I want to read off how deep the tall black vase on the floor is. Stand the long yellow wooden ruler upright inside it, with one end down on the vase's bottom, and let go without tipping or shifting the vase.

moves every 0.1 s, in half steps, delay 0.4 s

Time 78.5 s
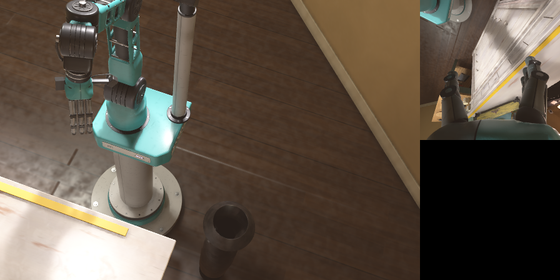C560 R438764414490598481528484405106t500436622i519562623m500562623r481562623

hold
R502502494496502499500t500503500i500496500m500496500r500496500
R504506486490504497500t500507500i500493500m500493500r500493500
R506512477483506495500t500510500i500490500m500490500r500490500
R509518465473508491500t500511499i500490499m500490499r500490499
R512522456470512490500t500508502i500497501m500497501r500497501
R511524451469512492500t500497500i500501500m500501500r500501500
R512526449469514494500t500498500i500499500m500499500r500499500
R513530445469516494500t500500498
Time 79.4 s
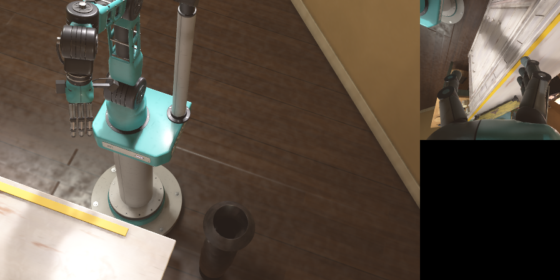C560 R440766409492595469522471407092t500445622i519552624m500552624r481552624

R514536440471518492500t500503498i500497499m500497499r500497499
R517540436471520492500t500505500i500498500m500498500r500498500
R521546431472522495500t500520501i500490501m500490501r500490501
R522552427476524496500t500501500i500500499m500500499r500500499
R521560423481524495500t500504500i500498500m500498500r500498500
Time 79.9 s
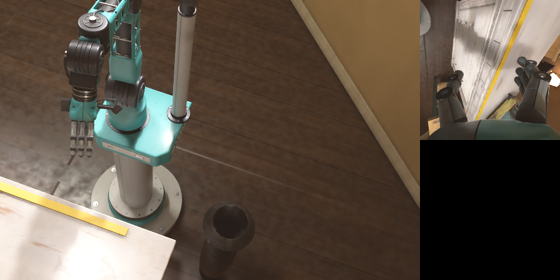C560 R443774394492583445506446416087t500447622i519549623m500549623r481549623

R518562424485522494500t500493499i500505499m500505499r500505499
R515564427489520495500i500503500m500503500r500503500
R511562435490518497500
R510552449492514498500
R505536464496510499500
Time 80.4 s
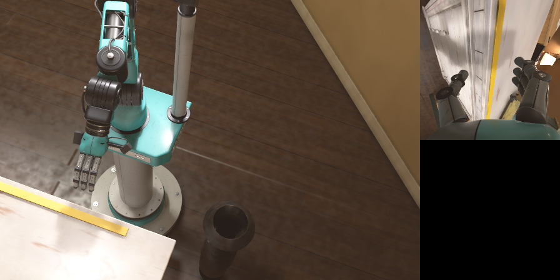C560 R448789374483572432487430430078t500454622i519546623m500546623r481546623

R501520480498506499500
hold
hold
hold
R499512496
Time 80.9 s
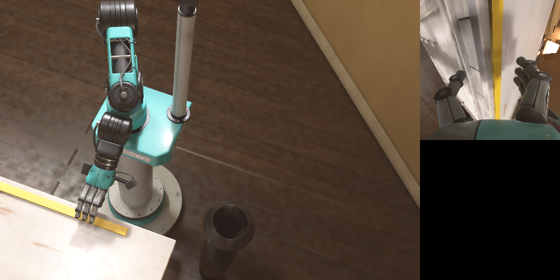C560 R449800361476568431477427436084t500450622i519549623m500549623r481549623

R496522491499498502500
R496528491
R498528493
R499526496
R501518502
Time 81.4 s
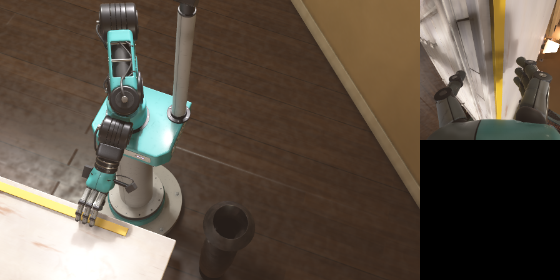C560 R449803360476568431478427436084t500450622i519549623m500549623r481549623

R502510509498500499500
R505506514498498501500
R507504519496498501500
R508504523493498502500i500498500m500498500r500498500
R508504525493496502500
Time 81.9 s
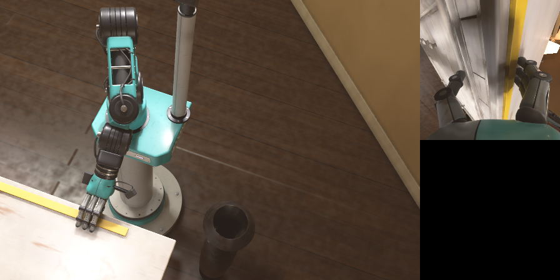C560 R449808360476567430478426436085t500450622i519550623m500550623r481550623

R506504524493496502500i500497500m500497500
R506504522495496503500r500497501
R507504520496498501500
R505504514496498501500i500497501m500497501
R502502509
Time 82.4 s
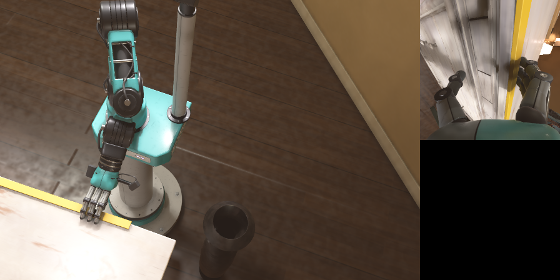C560 R451809366477562425482422440085t500450622i519550623m500550623r481550623

R501496502495500503500r500496500
R499490498489500503500i500496501
R498484493478500506500i500498500r500498500
R498480493469502508500t500501500m500499500r500499500
R499480496464500509500t500505500i500497500m500496500r500496500
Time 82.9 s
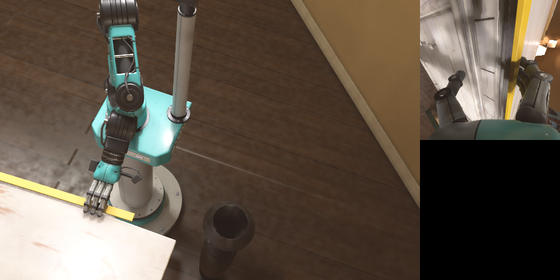C560 R452809369477559422484419444084t500450622i519549623m500549623r481549623

R499478496464500511500t500508500i500493500m500493500r500493500
R497478495466502512500t500511500i500490500m500490500r500490500
R499480496468502510500t500510500i500489500m500489500r500489500
R501488496480500507500t500508500i500489500m500489500r500488500
R501496498t500506500i500489500m500489500r500488500
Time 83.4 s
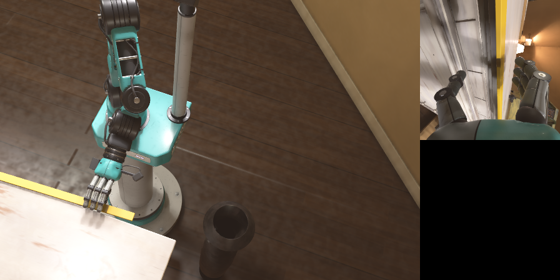C560 R451803367473533409491406468077t500453622i519545623m500544624r481544623

R498500499498500501500t500506500i500488500m500488500r500488500
Rt500507500i500489500m500489500r500490500
Rt500508500i500495500m500494500r500495500
Rt500510500i500495500m500495500r500496500
Rt500511500
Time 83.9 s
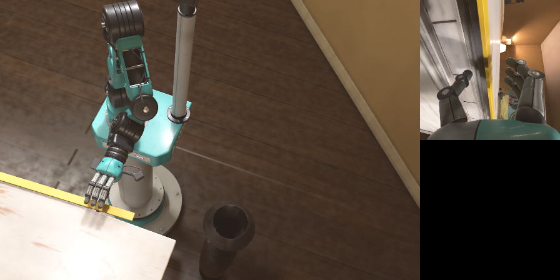C560 R451800367472517406496401483051t500463622i519529624m500529624r481528623

Rt500508499i500493499m500494499r500494499
Rt500501500i500499500m500499500r500499500
Rt500502500
Rt500502500i500502500
Ri500498500m500498500r500498500
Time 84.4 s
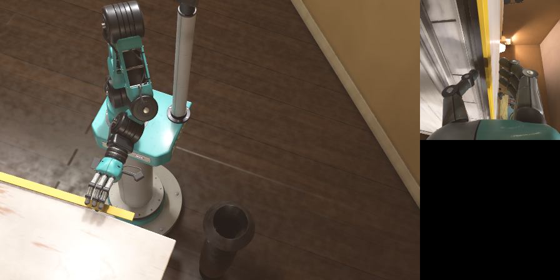C560 R451800367472517405496401484029t500476622i519519623m500519623r481519623

Rt500505500i500495500m500495500r500495500
Rt500506500
hold
Rt500504499i500498499m500497499
Rt500511496i500494498m500494498r500494498
Rt500502500i500498500m500498500r500498500
R500496500t500504500i500496500m500496500r500496500
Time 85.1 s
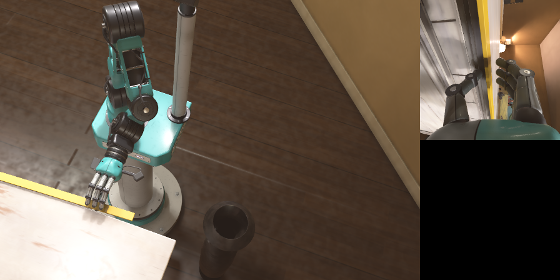C560 R451800367472517406496401484019t500481622i519516623m500515623r481515623

R500490500i500497501m500497501r500497501
R500486500t500503501i500496500m500496500r500496500
R500486500t500498500i500496500m500495500r500495500
R500488500t500498500i500495500m500495500r500495500
R500490500m500495500r500495500
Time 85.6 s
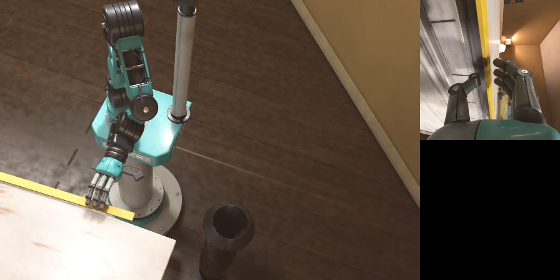C560 R451799367472517406496401484010t500486621i519512623m500511623r481512623

R500490500i500495500m500495500r500495500
R500492500t500503499i500499499m500499499r500499499
R500496500t500514494i500495497m500494497r500495497
Rt500525487i500489494m500489494r500489494
Rt500530481i500485492m500484491r500485492
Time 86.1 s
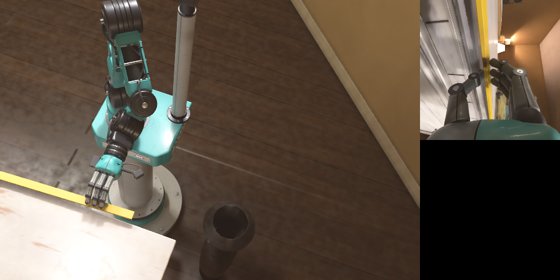C560 R451796367472517406496401484006t500484622i519506623m500505623r481505623

Rt500527483i500485492r500485492
R502498501i500484491m500483490r500484491
R501488502
R503474505498498501500
R506454510495498505500t500525484
